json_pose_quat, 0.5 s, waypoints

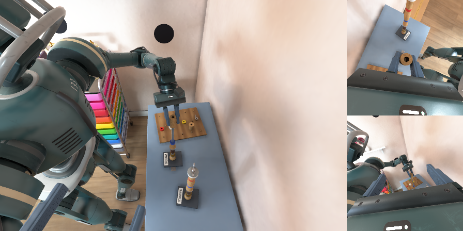R 318 -230 1358, 13 99 -7, 99 -13 0, 110. L 380 149 1062, 18 -47 -87, -93 -37 0, 27. Camera 427 -281 1626, -7 63 -77, 99 11 0
{"right": {"position": [0.318, -0.230, 1.358], "rotation": [0.449, -0.551, -0.481, -0.514], "gripper": 0.110}, "left": {"position": [0.380, 0.149, 1.062], "rotation": [0.147, 0.800, -0.541, 0.213], "gripper": 0.027}}

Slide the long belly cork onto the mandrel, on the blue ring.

{"right": {"rotation": [0.449, -0.550, -0.482, -0.514]}, "left": {"position": [0.380, 0.150, 0.962], "rotation": [0.146, 0.800, -0.541, 0.214], "gripper": 0.000}}
